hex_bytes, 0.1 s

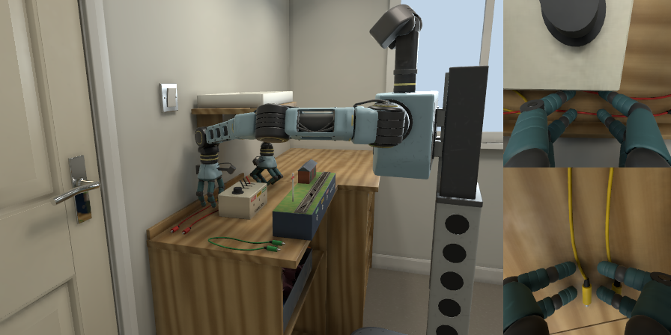R 49 420 1529, -5 100 -7, -80 0 59, 23, tips 19 -20 109, 19 19 109, -19 20 109, -19 -21 109. L -146 375 1196, 0 100 0, -34 0 -94, 30, tips 19 23 131, 19 -23 131, -19 -23 131, -19 23 131. Base. Camera 418, -1 21 98, 100 3 0

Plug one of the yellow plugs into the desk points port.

7FE7FF816800800800C9C800800800800800800800800800800800800800800800800800800BAA800800800800800800800800800800800800800800800
